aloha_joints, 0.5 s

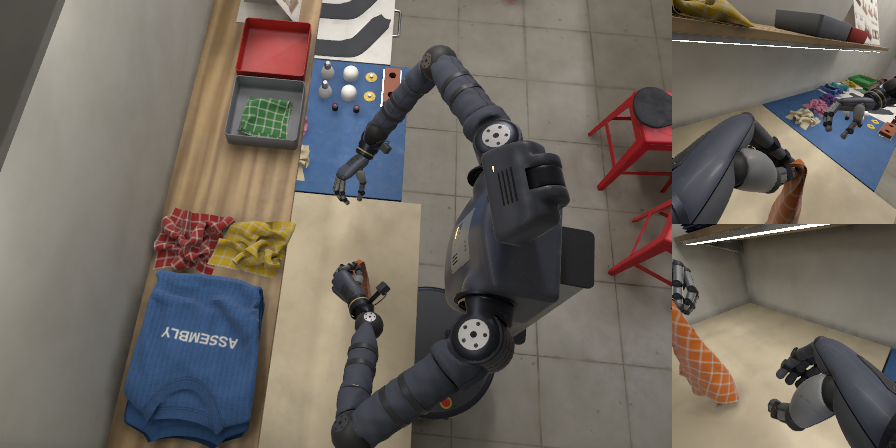R joints 67 61 -131 82 28 39 76, 397 -263 197, -23 64 -73, 87 48 14, 27, tips 15 26 124, 21 68 125, 4 68 125, -12 69 122, -28 70 109. L joints 59 42 -117 116 138 29 -25, 350 -21 271, -15 -73 -66, -94 32 -14, 0, tips 13 -37 126, 19 -50 125, 5 -48 125, -13 -47 122, -27 -49 109. Torso joints 932. Base. Camera 326 503 1784, 6 -39 -92, -98 -19 1
[1.022, 0.736, -2.048, 2.028, 2.406, 0.498, -0.442, 0.00, 0.013, -0.037, 0.126, 0.019, -0.050, 0.125, 0.005, -0.048, 0.125, -0.013, -0.047, 0.122, -0.027, -0.049, 0.109, 1.166, 1.058, -2.289, 1.435, 0.494, 0.685, 1.323, 0.28, 0.015, 0.026, 0.124, 0.021, 0.068, 0.125, 0.004, 0.068, 0.125, -0.012, 0.069, 0.122, -0.028, 0.070, 0.109, 0.932, 0.000, 0.000, 0.000]

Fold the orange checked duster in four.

[1.022, 0.736, -2.048, 2.028, 2.406, 0.498, -0.442, 0.00, 0.018, -0.064, 0.115, 0.019, -0.035, 0.119, 0.005, -0.043, 0.122, -0.013, -0.047, 0.122, -0.027, -0.050, 0.109, 1.166, 1.058, -2.289, 1.435, 0.494, 0.685, 1.324, 0.29, 0.015, 0.025, 0.124, 0.021, 0.068, 0.125, 0.004, 0.068, 0.125, -0.012, 0.069, 0.122, -0.028, 0.070, 0.109, 0.932, 0.000, 0.000, 0.000]
